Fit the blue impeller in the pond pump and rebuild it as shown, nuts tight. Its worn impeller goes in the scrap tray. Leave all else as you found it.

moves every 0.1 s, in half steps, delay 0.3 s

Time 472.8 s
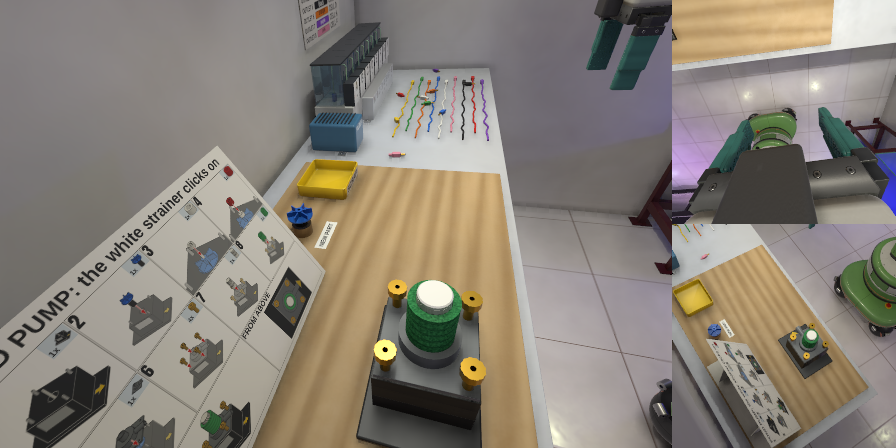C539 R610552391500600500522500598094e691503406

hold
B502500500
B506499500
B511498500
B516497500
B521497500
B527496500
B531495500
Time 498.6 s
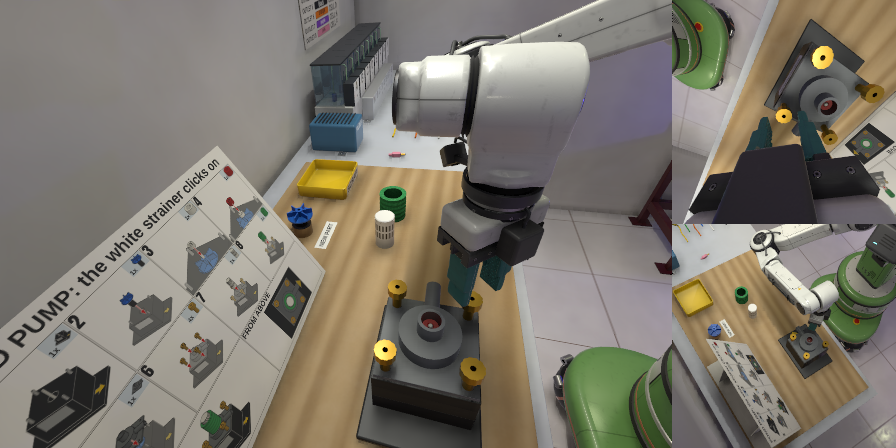C539 R539586316500600500409500460039e555548394

hold
hold
R500514500e497486503
R501528498e495476509
R502534501e494472511
R502530501500500500500e494474511
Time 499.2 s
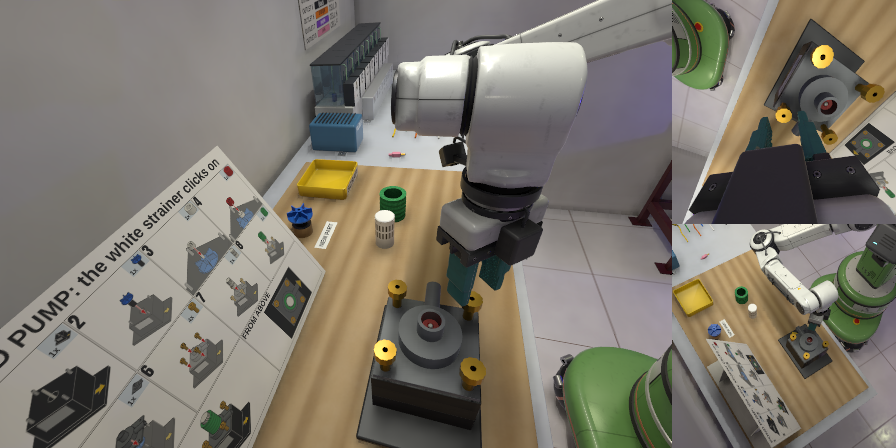C539 R539587316500600500409500459039e555547395

R502518501e496484505
R500506500
hold
R500500500500500500472
hold
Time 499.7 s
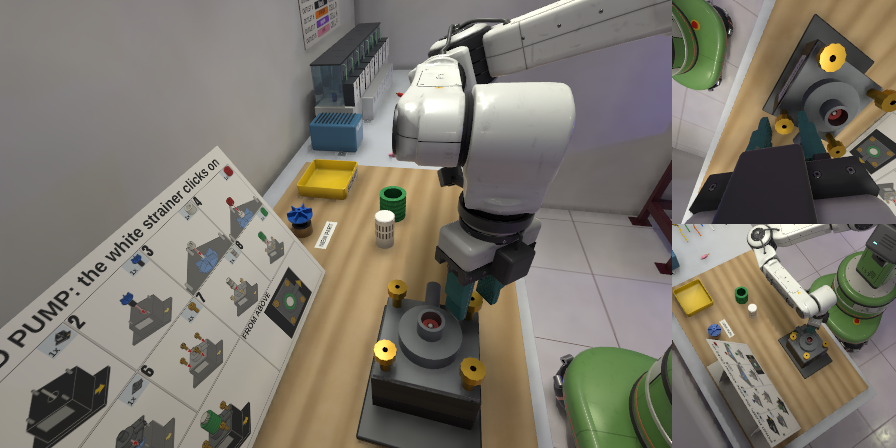C539 R539593316500600500409500459039e554542397

hold
hold
hold
hold
hold
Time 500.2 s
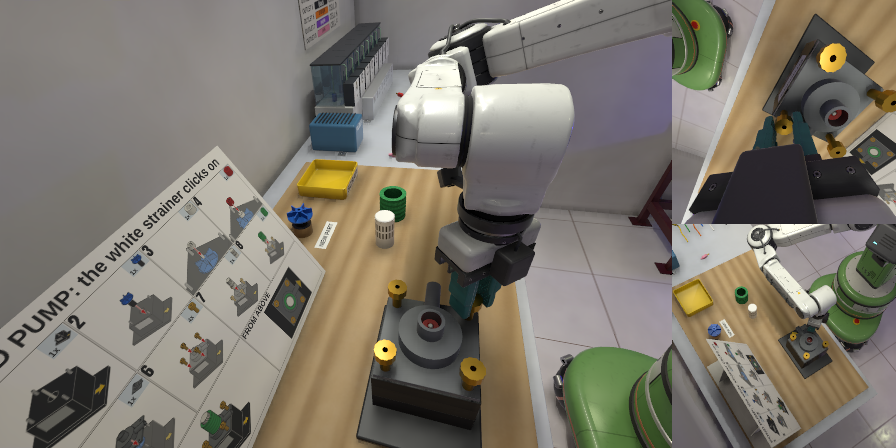C539 R539594316500600500409500459026e554542397

hold
R500498500500454500500
R500498500500406500500
R500498500500386500500
R500498500500386500500
R500498500500386500500
R500498500500386500500
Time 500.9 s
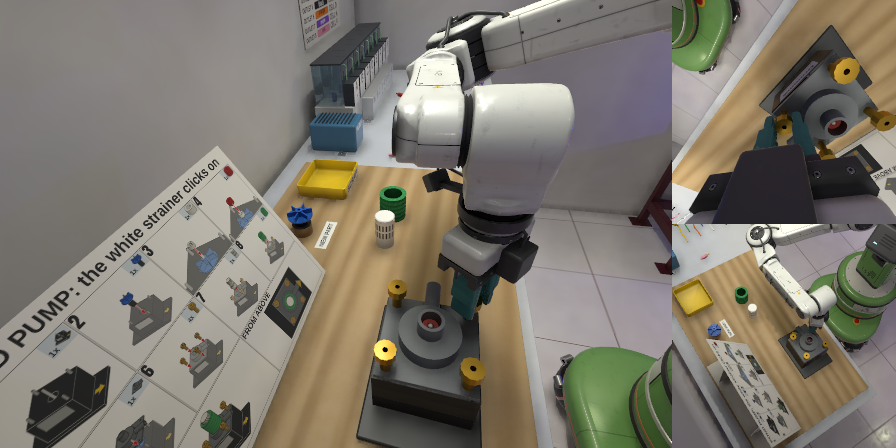C539 R539594316500600500434500425025e551535398

R500498500500384500500
R500498500500384500500e489466500
R500498500500386500500
R500498500500386500500
R500498500500386500500
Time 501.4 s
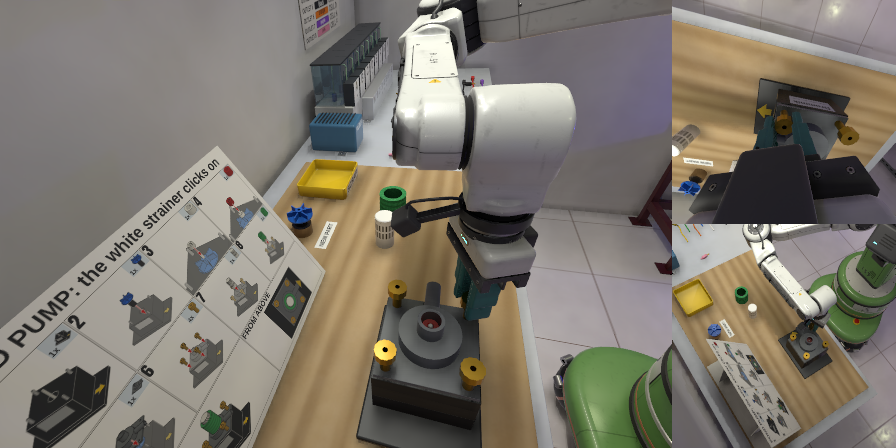C539 R539593316500600500521500402025e547526397

R500498500500384500500
R500498500500384500500
R500498500500386500500
R500498500500386500500
R500498500500384500500e494476494
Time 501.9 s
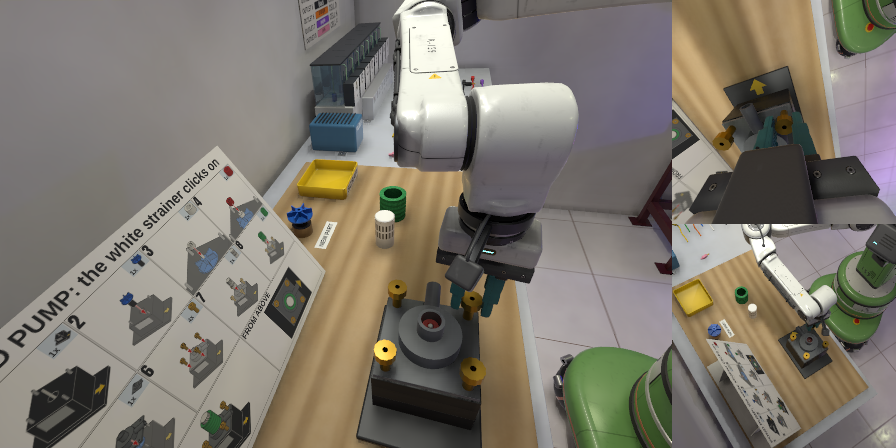C539 R539593316500600500598500479025e544515396

R500498500500384500500
R500498500500386500500
R500498500500386500500
R500498500500386500500
R500498500500384500500
